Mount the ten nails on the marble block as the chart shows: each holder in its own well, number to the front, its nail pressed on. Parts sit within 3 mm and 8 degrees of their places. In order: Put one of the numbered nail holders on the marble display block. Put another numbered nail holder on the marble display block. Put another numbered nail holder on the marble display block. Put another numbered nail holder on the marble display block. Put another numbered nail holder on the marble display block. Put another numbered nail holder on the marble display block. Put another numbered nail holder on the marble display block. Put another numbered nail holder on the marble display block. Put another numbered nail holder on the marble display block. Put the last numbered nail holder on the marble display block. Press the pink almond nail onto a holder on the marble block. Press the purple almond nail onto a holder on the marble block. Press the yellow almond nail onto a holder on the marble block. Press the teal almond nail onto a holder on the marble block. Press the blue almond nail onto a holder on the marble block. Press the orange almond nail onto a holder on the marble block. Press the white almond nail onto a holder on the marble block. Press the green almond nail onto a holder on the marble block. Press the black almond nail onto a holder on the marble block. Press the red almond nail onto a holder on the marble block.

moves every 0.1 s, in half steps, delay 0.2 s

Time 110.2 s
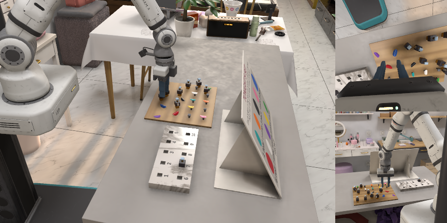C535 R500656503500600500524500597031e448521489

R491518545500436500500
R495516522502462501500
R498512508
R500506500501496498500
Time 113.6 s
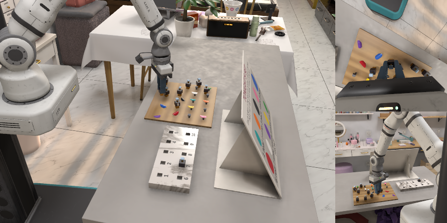C535 R498662516500600500462500592018e449524496

R508488372499588502500
R509498370499590502500
R509500370500590500500
R507500369498590499500
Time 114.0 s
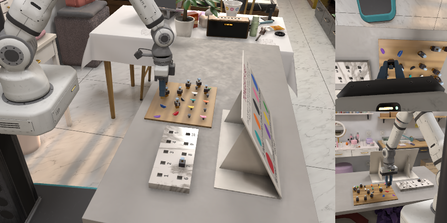C535 R499653492500600500515500599018e446518482

R507498369498590499500
R509500370500592500500
R511504371500592500500
R508512377499590502500
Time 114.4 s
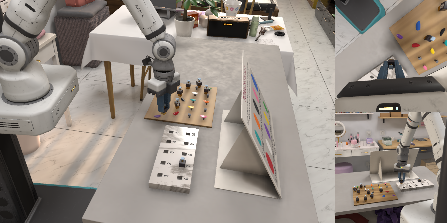C535 R501652465500600500572500570018e447518468

R506522389497586501500
R507536419498576499500
R505544451498560499500
R502534479500534500500
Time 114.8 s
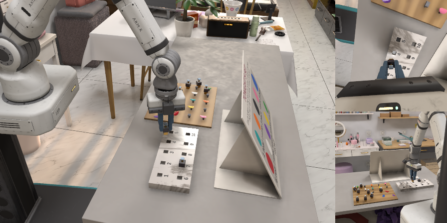C535 R503654443500600501598500520018e449521454

R501520494500514500500
R500508500
hold
R500500500
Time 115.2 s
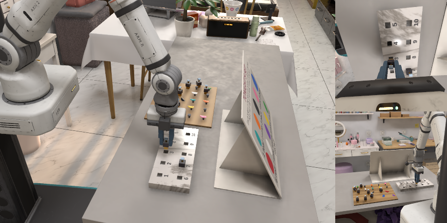C535 R503662433500600501599500483018e453526449

R500500500
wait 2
R500504500
R500510500
R500516500
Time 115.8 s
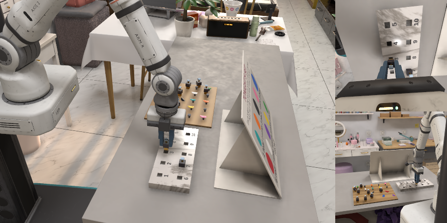C535 R504662433500600500599500483018e453527449

R498520499
R498520499
R500518500
hold
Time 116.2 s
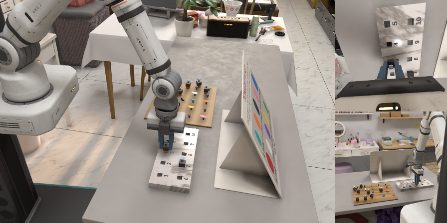C535 R503666433500600500599500483018e455528449

hold
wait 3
R500500500500500500513
hold
hold
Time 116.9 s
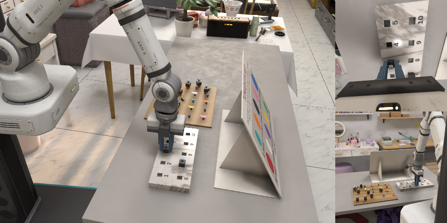C535 R503668433500600500599500484018e456530448

hold
hold
hold
hold
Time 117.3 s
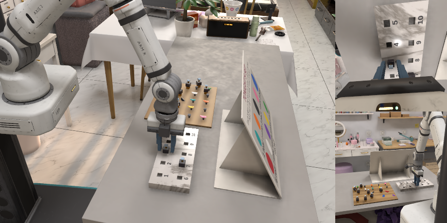C535 R503668433500600500599500484031e456530448

hold
R500490500
R500478504
R500456527
R499440555
R501448592
R499468618
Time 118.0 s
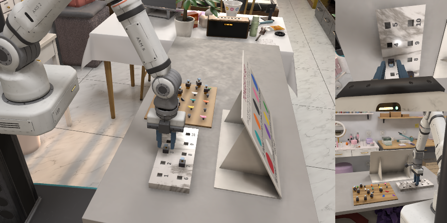C535 R503663435500600500599500484031e454527450

R500488634500502500500
R501496637
R499500636500502500500
R499500636502502501500
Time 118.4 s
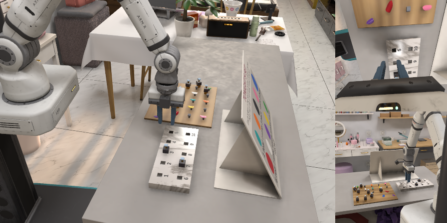C535 R504656457500600500599500483031e450521464

R501500637502502501500
R501500637
R499500636501502498500
R500500634
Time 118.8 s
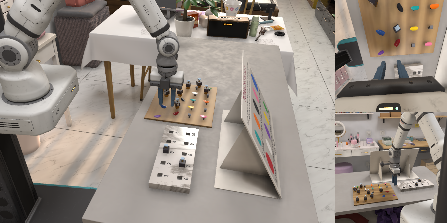C535 R503656485500600500598500482031e450521479

R500500634502502501500
R502500635502502501500
R501500637502502501500
R501500637
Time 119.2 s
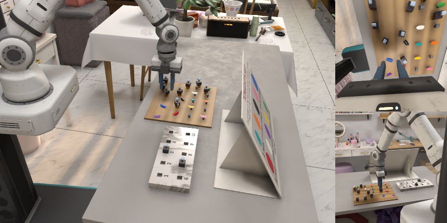C535 R503656513500600499598500480031e449523494

R500502630502502501500
R500506621
R500514598501502498500
R500520572501502498500
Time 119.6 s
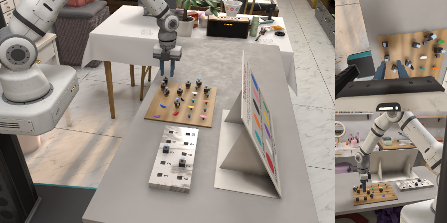C535 R503656541500600499598500479031e449529509

R501520538
R502514514
R502508501
hold
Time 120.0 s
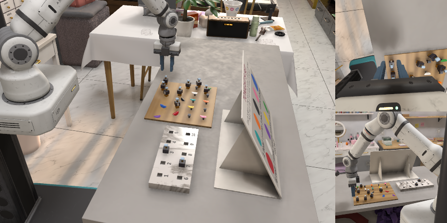C535 R503659556500600499598500478031e449536518

R498502499
hold
hold
hold
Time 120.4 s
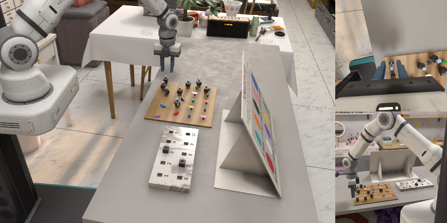C535 R503661557500600500598500478031e450536518

R498498486
R494500472
R492502467
R493506474
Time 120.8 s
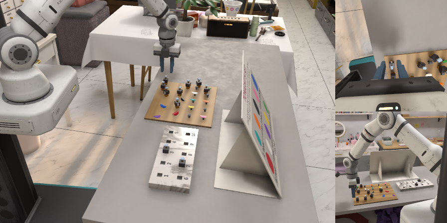C535 R503661556500600500598500478031e450536518

R495514484
R498522495
R498530499
R500534500
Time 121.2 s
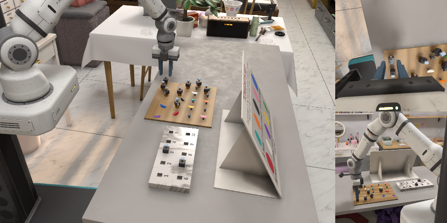C535 R502663551500600500598500478031e450534515

R500526500
R500518500
hold
hold
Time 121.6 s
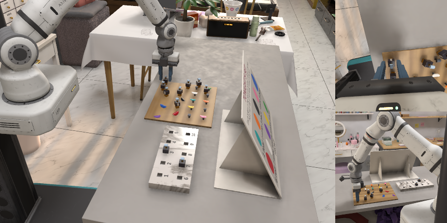C535 R502669551500600500598500478031e452538517

R500498500500500500483
hold
R500500500
hold
hold
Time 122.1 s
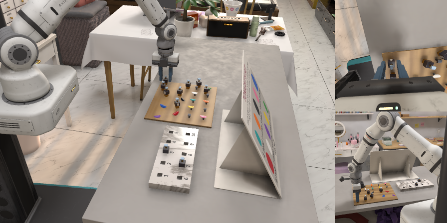C535 R502669551500600500598500478027e452539517

hold
R500500500500500500495
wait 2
R500490500
R499476497
R500448487500502500500
R499426466500508500500
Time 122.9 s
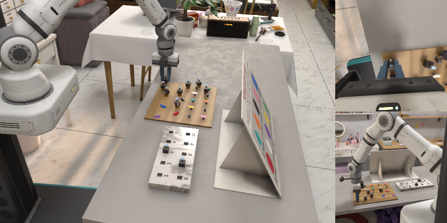C535 R502669551500600500598500478018e452538517

R497428429500518500500
R497446394500528500500
R498472374500536500500
R497490367499538502500
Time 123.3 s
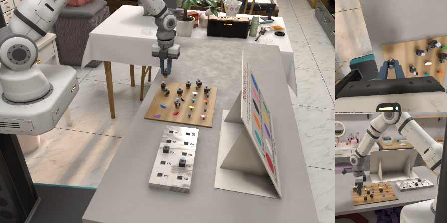C535 R502656544500600500596500472018e448529510

R496498366499540502500
R497500364500540500500
R498500365498540499500
R498500365497540501500
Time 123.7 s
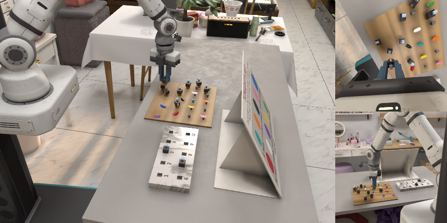C535 R501653517500600501585501448018e446521495

R497500367497540501500
R496500366500540500500
R496500366500538500500
R498500365498538499500
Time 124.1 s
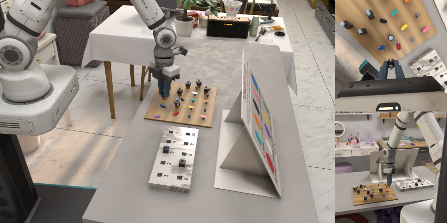C535 R501653489500600500567500426018e447518481

R498500365498540499500
R498500365497540501500
R498500365497540501500
R498500365498540499500
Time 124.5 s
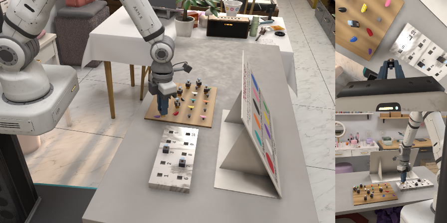C535 R500653465500600501547501412018e446518466

R498500365500540500500
R497502367500538500500
R499510372497538501500
R498522383497538501500
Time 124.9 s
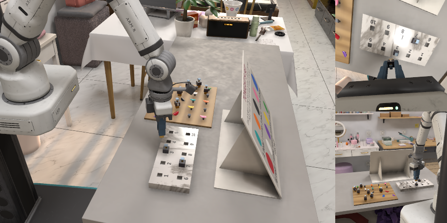C535 R499653434500600501516501401018e446520451

R499536412498534499500
R500544446500526500500
R500534478500514500500
R501520494498506499500
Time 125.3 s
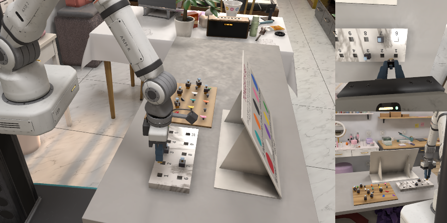C535 R499657411500600501490501401018e447526438

R500508500
hold
hold
R500500500
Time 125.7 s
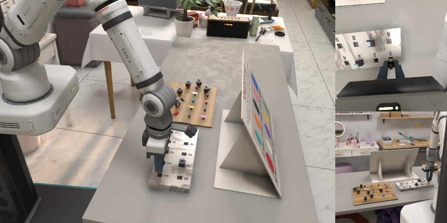C535 R499662408500600500483500401018e450529435

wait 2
R500504500
R497510501
R497518501500498500500
R500520500
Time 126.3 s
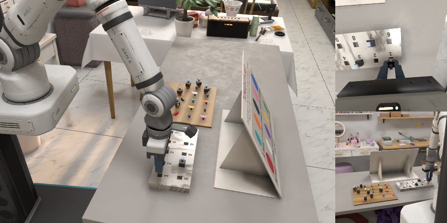C535 R499662408500600500483500401018e450529435

R500520500
R500516500
R500510500
hold
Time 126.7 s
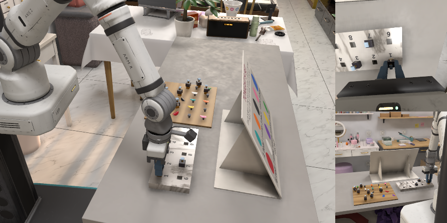C535 R499666408500600500484500401018e452532434

hold
hold
R500500500500500500513
hold
hold
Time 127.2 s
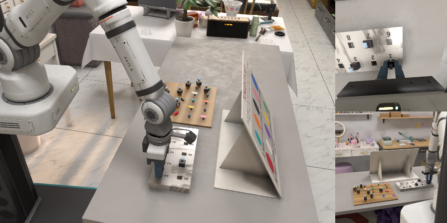C535 R499668408500600500484500401018e452532434

hold
hold
hold
R500490500
R500478504
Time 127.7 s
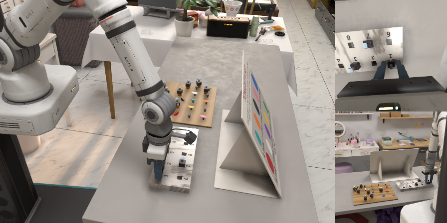C535 R499668408500600500484500401031e452532434

R506456523500496500500
R513442549500486500500
R525448584500458500500
R531466607500432500500
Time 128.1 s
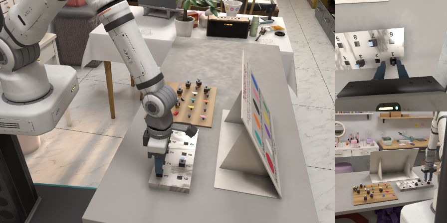C535 R500662411500600500486500401031e451530436

R536486621499414502500
R537496623500406500500
R537498623502402501500
R537498623502404501500
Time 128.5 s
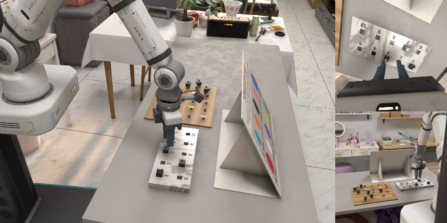C535 R506656433500600499535499406031e450524449

R537500623500404500500
R537500623500404500500
R535500623502402501500
R537500623502402501500
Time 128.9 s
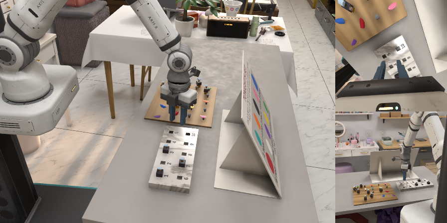C535 R514656458500600499587500450031e454525463

R537500623503404499500
R536500625501404498500
R535500623501404498500
R537498623500402500500
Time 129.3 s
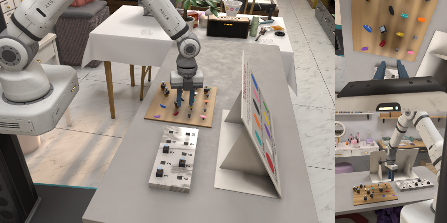C535 R520656480500600500600500509031e458528476

R537500623502402501500
R537500623502404501500
R535500623500404500500
R535500623501404498500
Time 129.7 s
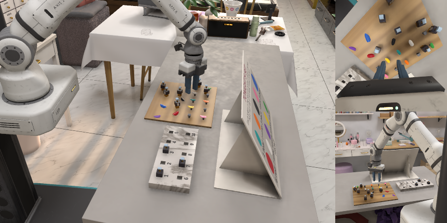C535 R528656506500600500571500571031e461534490

R535502618501402498500
R533508608500406500500
R525516589500418500500
R519520565502436501500
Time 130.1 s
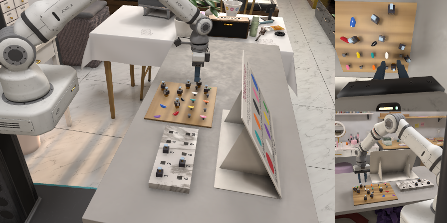C535 R536656534500600500501500600031e464544503

R510518534503462499500
R505512512
R499508502501498498500
R500504500
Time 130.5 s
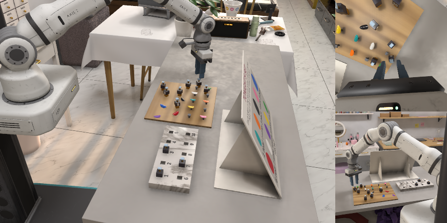C535 R539660545500600500463500593031e467554510

R500502500500500500500
hold
hold
R498498499
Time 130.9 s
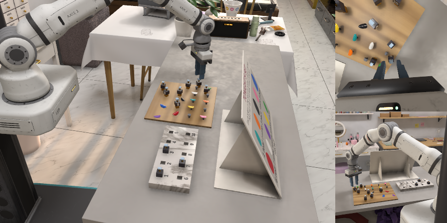C535 R539661546500600500462500593031e467554511

R498500499
R500508500
R500518500
R500530500
R500534500
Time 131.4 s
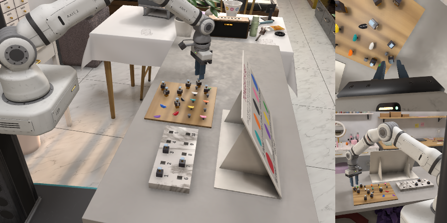C535 R539661545500600500462500593031e467555511

R500530500
R500518500
R500508500
hold
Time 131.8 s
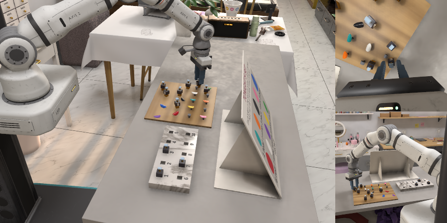C535 R539668545500600500463500593031e468558511

hold
R500498500500498500483
hold
R500500500500500500500
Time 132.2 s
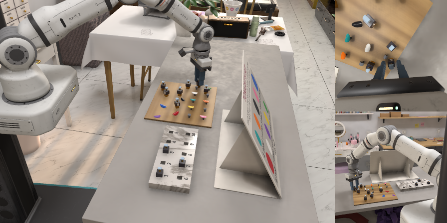C535 R539669545500600500462500593031e469559512

hold
hold
hold
R500500500500500500495
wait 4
R500490500
R499476497
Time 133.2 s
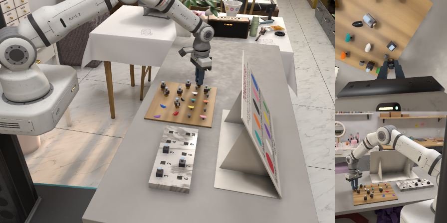C535 R539669545500600500462500593018e469559512

R496448485500506500500
R492424467500516500500
R488426431500540500500
R480446396500568500500
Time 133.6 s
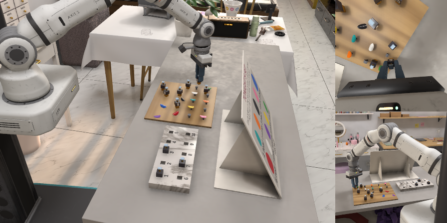C535 R539662544500600500465500594018e468556510

R478474375499586502500
R476488369499594502500
R476498369499596502500
R476500369500598500500
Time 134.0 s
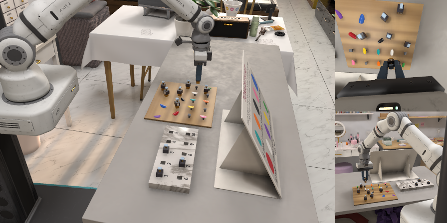C535 R535652522500600500513500599018e463541499

R475500367500598500500
R477498368500598500500
R476498369500596500500
R476500369499596502500
